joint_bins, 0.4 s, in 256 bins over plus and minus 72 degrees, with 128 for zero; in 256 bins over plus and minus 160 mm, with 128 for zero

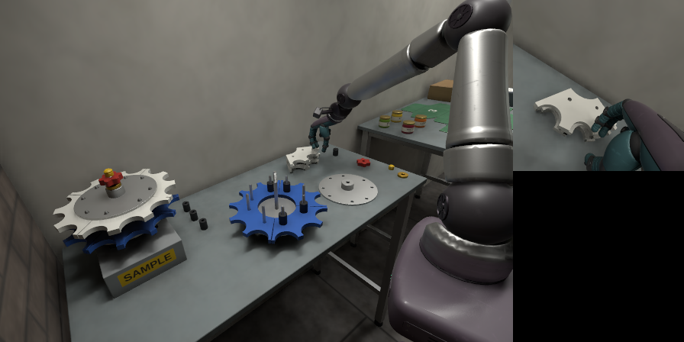R joints 68 38 37 92 -28 21 3, 529 -348 943, 0 0 -100, 92 -40 0, 32, tips 15 23 124, 24 70 126, 7 70 125, -10 40 66, -21 39 60. Torso joints 645. Base. Camera 112 516 1374, 57 -67 -48, -79 -61 -8

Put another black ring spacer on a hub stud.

136 149 135 101 126 141 110 84 128 128 128 128 128 128 128 128 128 128 128 128 128 128 128 129 128 128 128
